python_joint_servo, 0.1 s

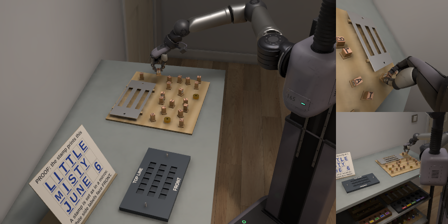R joints 80 134 85 103 -89 -39 5, 212 -602 80, 0 0 -100, 82 -57 0, 2, tips 13 29 104, 13 52 105, 5 37 57, -8 34 51. Torso joints 784. Base. Camera 1098 513 935, -51 -61 -61, -77 64 0
arm.servo_j([1.392, 2.333, 1.483, 1.794, -1.556, -0.689, 0.091])
arm.gripper.move(0.002)
arm.move_thumb(0.013, 0.029, 0.104)
arm.move_index(0.013, 0.052, 0.105)
arm.move_middle(0.005, 0.037, 0.057)
arm.move_ring(-0.008, 0.034, 0.051)
torso.move(0.784)
base.move(0.000, 0.000, 0.000)

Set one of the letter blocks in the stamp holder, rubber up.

arm.servo_j([1.366, 2.282, 1.525, 1.938, -1.599, -0.695, 0.131])
arm.gripper.move(0.000)
arm.move_thumb(0.014, 0.042, 0.100)
arm.move_index(0.015, 0.040, 0.101)
arm.move_middle(0.005, 0.037, 0.055)
arm.move_ring(-0.008, 0.034, 0.049)
